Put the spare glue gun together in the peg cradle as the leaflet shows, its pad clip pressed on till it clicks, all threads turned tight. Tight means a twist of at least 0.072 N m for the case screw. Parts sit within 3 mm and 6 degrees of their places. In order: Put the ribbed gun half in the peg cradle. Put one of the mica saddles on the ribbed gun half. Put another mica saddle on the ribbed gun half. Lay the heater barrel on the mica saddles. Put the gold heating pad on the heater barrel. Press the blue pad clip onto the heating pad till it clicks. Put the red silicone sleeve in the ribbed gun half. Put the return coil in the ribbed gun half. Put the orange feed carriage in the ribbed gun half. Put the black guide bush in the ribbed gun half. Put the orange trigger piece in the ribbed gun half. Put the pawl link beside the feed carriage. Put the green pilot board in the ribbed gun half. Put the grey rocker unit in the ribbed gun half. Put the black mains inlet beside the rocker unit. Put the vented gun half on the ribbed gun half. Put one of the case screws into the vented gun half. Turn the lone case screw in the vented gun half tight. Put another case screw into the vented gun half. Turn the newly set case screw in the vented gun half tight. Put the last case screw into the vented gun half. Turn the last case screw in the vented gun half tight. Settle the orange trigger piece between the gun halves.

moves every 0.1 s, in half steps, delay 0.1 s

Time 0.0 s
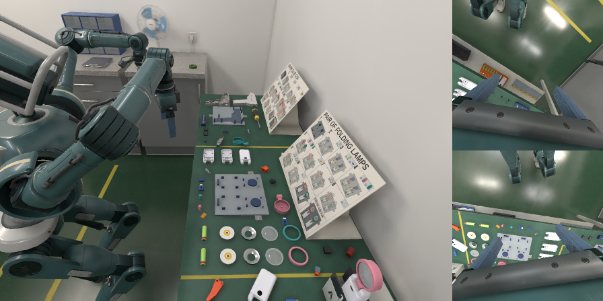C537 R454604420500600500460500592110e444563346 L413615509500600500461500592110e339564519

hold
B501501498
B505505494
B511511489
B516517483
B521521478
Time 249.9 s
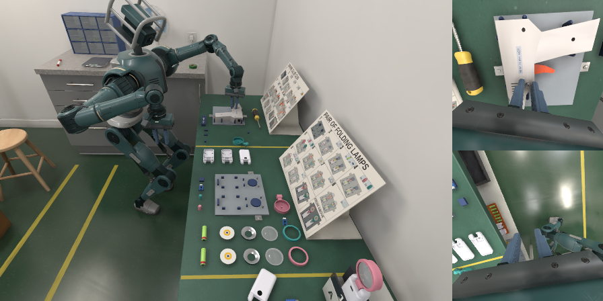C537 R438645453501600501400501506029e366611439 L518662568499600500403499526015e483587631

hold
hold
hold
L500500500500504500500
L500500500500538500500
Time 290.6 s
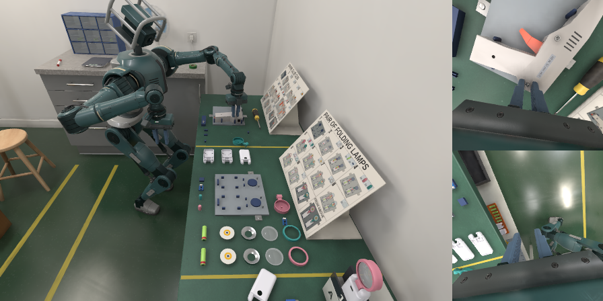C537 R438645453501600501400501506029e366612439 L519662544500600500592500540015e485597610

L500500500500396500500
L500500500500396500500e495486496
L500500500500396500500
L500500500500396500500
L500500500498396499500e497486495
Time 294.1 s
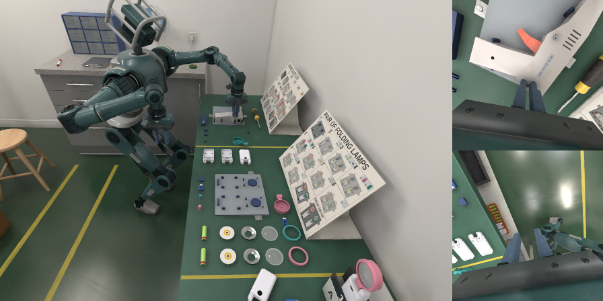C537 R438645453501600501400501506029e366611439 L519662544500600500598501518008e485599611

L500500500501604498500
L500500500500604500500
L500500500500606500500e502506501
L500500500500604500500
L500500500500604500500
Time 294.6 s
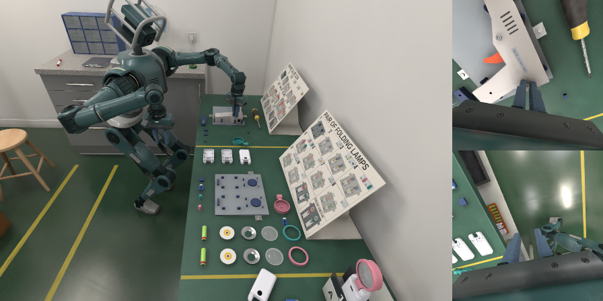C537 R438645453501600501400501506029e366611439 L519662544499600500570500429008e486601611

L500500500500604500500e501504498
L500500500500604500500
L500500500500604500500
L500500500500602500500e500504503
L500500500500604500500
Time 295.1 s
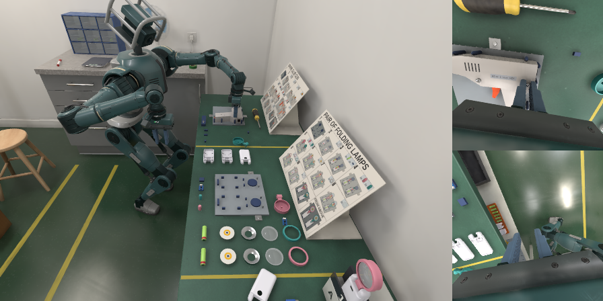C537 R438645453501600501400501506029e366611439 L519662544499600500481500402008e486603611

L500500500500604500500
L500500500500580500500
L500500500500540500500
hold
hold
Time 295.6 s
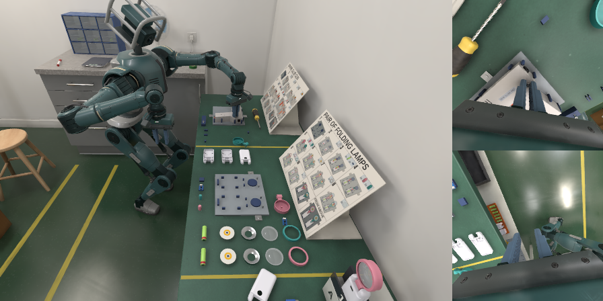C537 R438645453501600501400501506029e366611439 L519662544500600500419500442008e486604611

L500500500500500500510
L500500500500500500508
hold
hold
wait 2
L500488500500498500500e497484500
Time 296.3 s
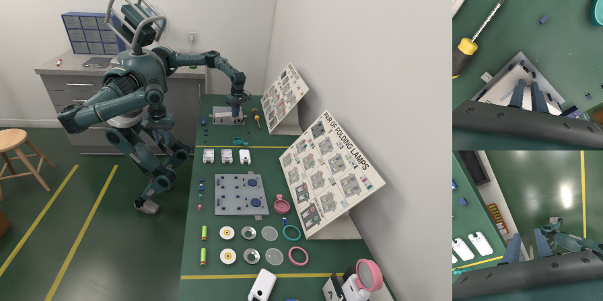C537 R438645453501600501400501506029e366611439 L519662544500600500418500442016e486604611

L496478499500494500504e497480500
L484478497500478500500
L471486497500458500500
L457492493500434500500
L444496490500416500500e498484512
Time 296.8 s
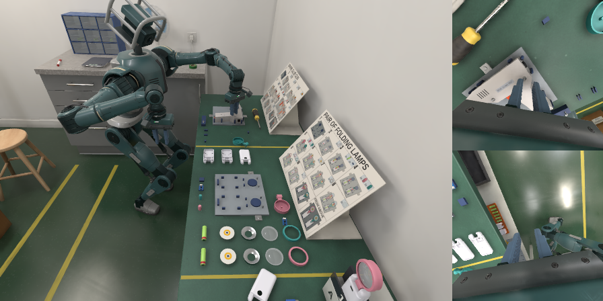C537 R438645453501600501400501506029e366611439 L516658543500600500429500429020e486601612

L439500489500410500500e498480506
L438500490500408500500e498482506
L438500490499406502500e497482503
L438500490499406502500e496480499
L438500490500408500500e494480495
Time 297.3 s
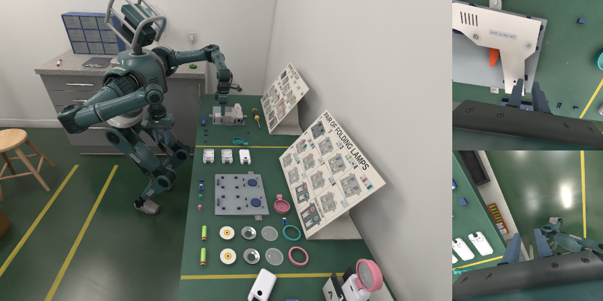C537 R438645453501600501400501506029e366611439 L500657541500600500505500400020e485596614

L436500489500406500500e494480492
L438500488499406502500e492476488
L439500489499408502500e490474487
L442504491502414501500e490478484
L450506492502424501500e490482484
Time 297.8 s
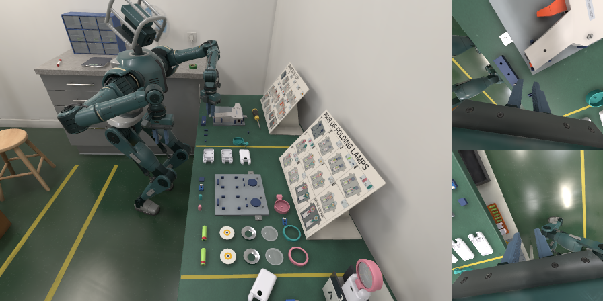C537 R438645453501600501400501506029e366611439 L483657538500600499579499439020e483590612

L465506495500448500500e493488489
L481504498499472502500e497494495
L491504498499488502500e500498497
L498502499
hold
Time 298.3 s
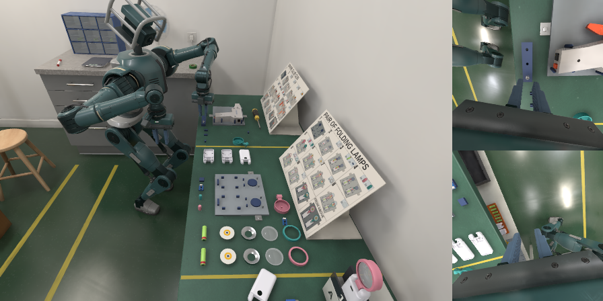C537 R438645453501600501400501506029e366611439 L474659537500600500597500477020e482587610

hold
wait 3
L500504500
L500510500
L500524500
L500536500
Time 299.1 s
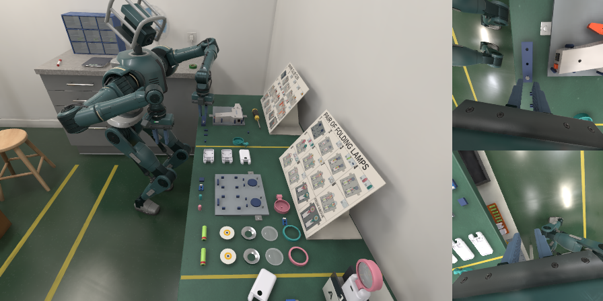C537 R438645453501600501400501506029e366611439 L475660537500600500597500477020e482587610

L500536500
L500526500
L500514500
hold
hold
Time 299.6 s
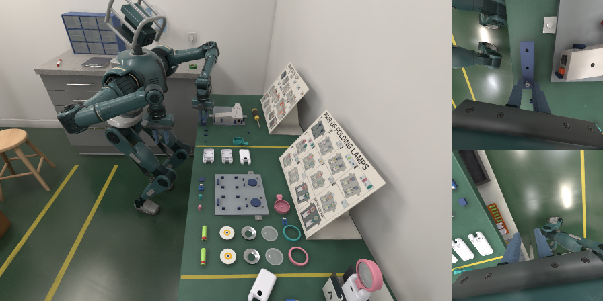C537 R438645453501600501400501506029e366611439 L475667537500600500597500477020e483591608

L500500500500500500493
hold
hold
L500500500500500500495
hold
L500500500500500500497
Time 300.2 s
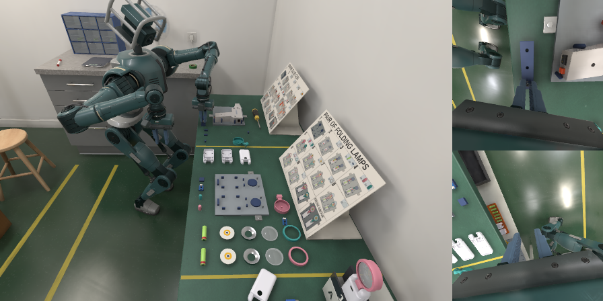C537 R438645453501600501400501506029e366611439 L474667537500600500597500477009e483591608

hold
hold
L500500500500500500497
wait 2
L500488500
L502474501500498500500
L502454501500494500500
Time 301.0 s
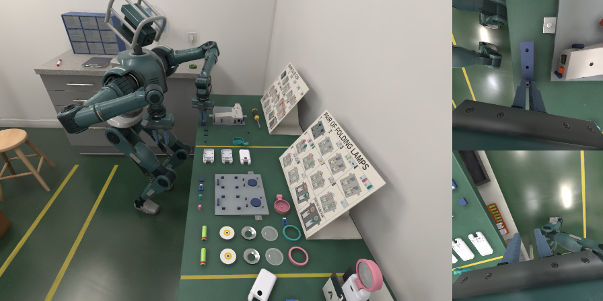C537 R438645453501600501400501506029e366611439 L475666537500600500597500477008e483591609

L503444503500486500500e489466507
L509452505500462500500
L518468507500438500500
L522486508500422500500e494480508
L524496512502412501500e492480506
